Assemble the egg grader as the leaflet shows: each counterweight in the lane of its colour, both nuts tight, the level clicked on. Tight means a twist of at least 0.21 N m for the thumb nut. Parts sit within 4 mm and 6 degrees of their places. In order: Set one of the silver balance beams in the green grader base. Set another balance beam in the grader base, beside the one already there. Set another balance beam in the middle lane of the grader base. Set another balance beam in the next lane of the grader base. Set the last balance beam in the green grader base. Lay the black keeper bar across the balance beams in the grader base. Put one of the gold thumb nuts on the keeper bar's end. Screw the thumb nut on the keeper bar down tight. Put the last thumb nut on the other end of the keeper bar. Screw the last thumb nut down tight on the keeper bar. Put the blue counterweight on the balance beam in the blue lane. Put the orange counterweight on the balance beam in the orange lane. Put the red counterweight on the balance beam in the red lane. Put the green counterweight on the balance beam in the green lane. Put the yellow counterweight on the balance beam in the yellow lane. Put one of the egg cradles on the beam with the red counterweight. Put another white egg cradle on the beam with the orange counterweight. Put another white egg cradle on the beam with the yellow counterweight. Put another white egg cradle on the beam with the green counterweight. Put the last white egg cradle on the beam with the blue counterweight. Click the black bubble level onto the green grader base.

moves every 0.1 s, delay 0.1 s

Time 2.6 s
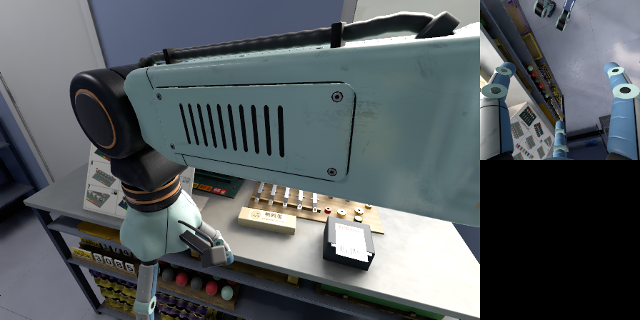C530 R481580299500600500407500463142t500418647i571541647m429541647e556515254 E478531

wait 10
R500498500
R500493500e500493499
R500486500e500485499
R500480501e499480499
R500475501e500479499
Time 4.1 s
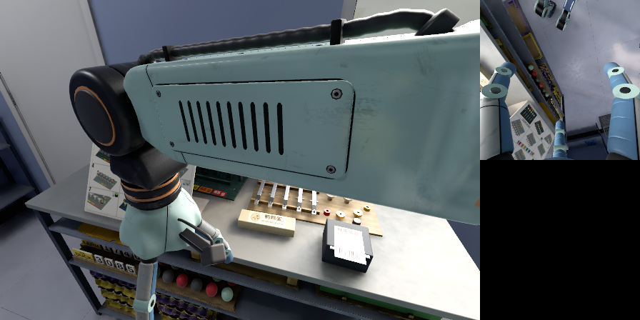C530 R481579300499600500407500463142t500418647i571541647m429541647e555516255 E478531

R500474500e500480499
R500476500e500480499
R499479500e500480499
R499480501e500479499
R500479501e500478499
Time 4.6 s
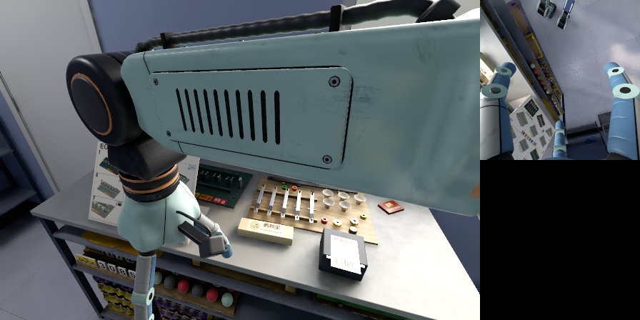C530 R481577300499600500407500463142t500418647i571541647m429541647e555516255 E478531

R500478501e500477499
R500478500501500500500e500477499
R500479500e500477498
R500481500e500477499
R500483500e499477499
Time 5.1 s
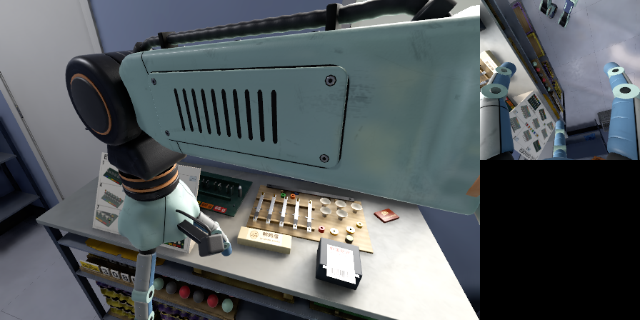C530 R481577301499600501407500463142t500418647i571541647m429541647e554516255 E478531

R500486500499500500500e499477499
R500493499e498483499
hold
hold
hold
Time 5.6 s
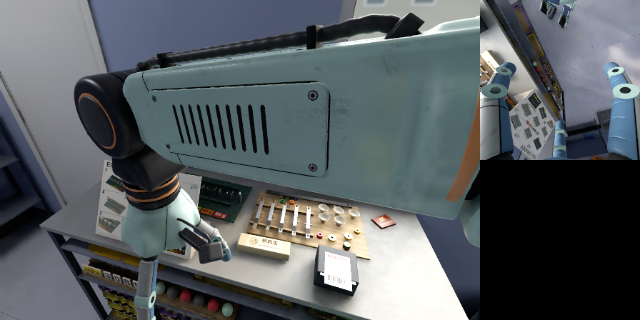C531 R480581301500600500407500463142t500418647i571541647m429541647e554514254 E478531

hold
hold
E503507
E511528
E520553
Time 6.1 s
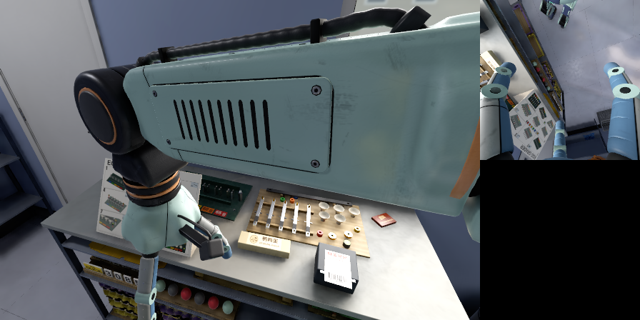C531 R481580302500600500407500463142t500418647i571541647m429541647e554514255 E479531

E526567
E523560
hold
R500500500
hold
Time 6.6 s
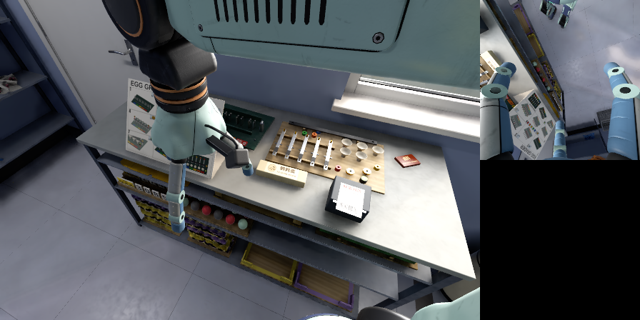C547 R489574306500600500404500473142t500418647i571541647m429541647e557508252 E485547

hold
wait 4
B502503498
B504506494
B506509491
B507512488
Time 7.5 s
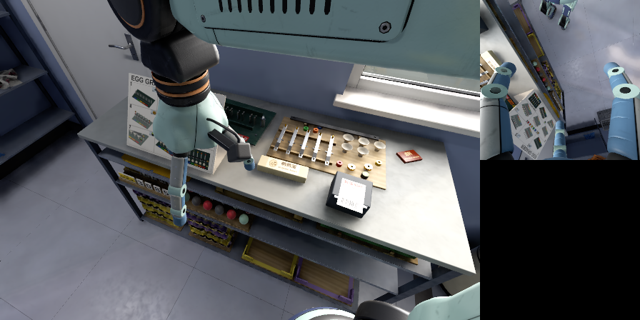C548 R489574306499600500403499474142t500418647i571541647m429541647e556507252 E485548

B509516485
B511519483
B513521480
B515524477
B517526475
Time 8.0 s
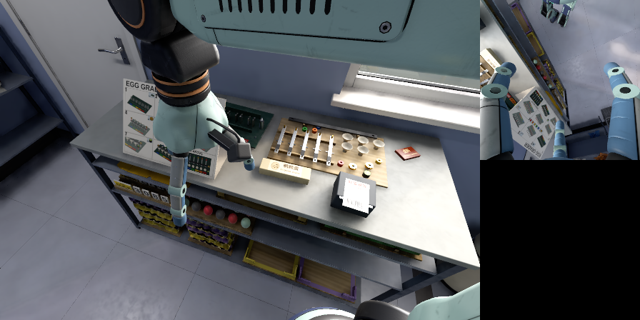C548 R489574306499600500403500474142t500418647i571541647m429541647e557507252 E485548

B518528473
B519530471
B521533468
B522535467
B523536466
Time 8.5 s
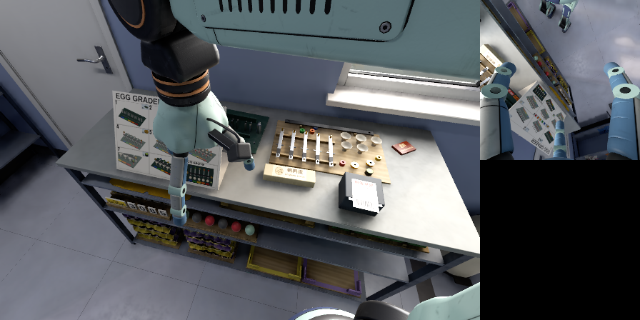C548 R489574306499600500403499474142t500418647i571541647m429541647e556507252 E485548

B523536465
B524537464
B524538463
B525539462
B525538463
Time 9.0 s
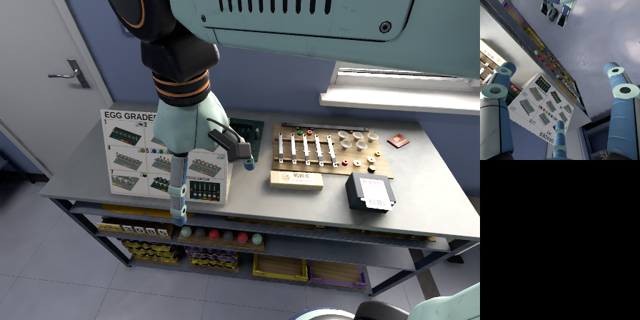C548 R489574306499600500403499474142t500418647i571541647m429541647e556507252 E485548

B525538464
B524538463
B523537464
B523536465
B523535467
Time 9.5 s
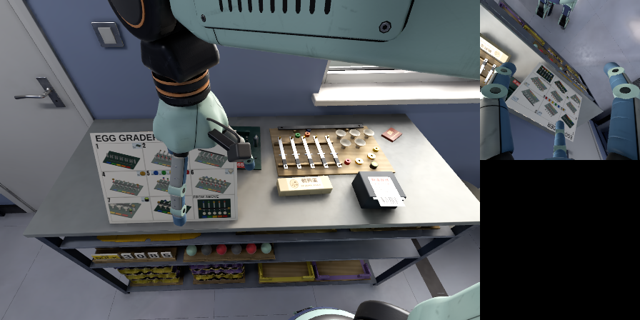C548 R489574306499600500403499474142t500418647i571541647m429541647e557507252 E485548

B522534467
B520532469
B518529472
B517527474
B516525476
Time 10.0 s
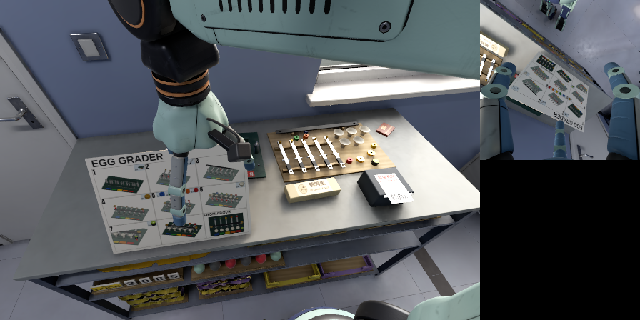C548 R489574306500600500403500474142t500418647i571541647m429541647e557507252 E485548

B514523478
B512520481
B511517484
B509514487
B507511489
